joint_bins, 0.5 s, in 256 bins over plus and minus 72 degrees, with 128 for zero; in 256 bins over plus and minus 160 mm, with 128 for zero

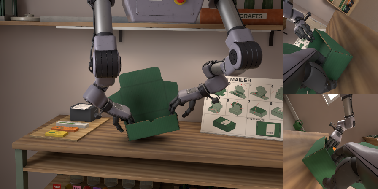R joints -47 7 127 62 -63 -112, 165 -131 123, 40 24 -88, -3 97 25, 40, tips 15 25 124, 23 80 126, 5 81 128, -11 40 66, -27 38 59. L joints -37 -2 112 53 -66 -123, 187 113 50, 41 -18 -89, 10 98 -15, 17, tips 15 -34 124, 22 -67 127, 5 -65 127, -11 -39 64, -27 -38 60. Torso joints 623. Base. Camera -1402 272 495, 97 -14 -18, -14 -99 2

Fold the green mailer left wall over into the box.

135 130 109 137 133 115 38 129 139 125 128 124 127 128 124 127 128 128 124 128 128 126 130 128 122 129 131 124 1 128 128 128 128 128 128 128 128 128 128 128 130 128 128 128 128 128 128 128
